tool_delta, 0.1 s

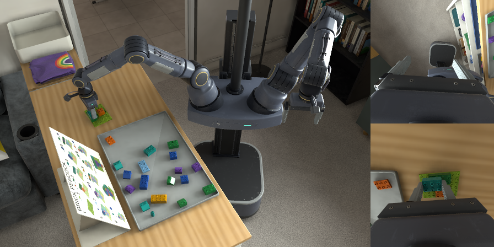R -469 1289 1217, 0 100 0, -56 0 83, 46. L 425 1038 936, 0 100 0, -100 0 7, 110. Base. Camera 1348, -1 75 66, 100 1 0

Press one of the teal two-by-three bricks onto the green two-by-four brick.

R499499500500500500490 L500500500500500500500 B500500500
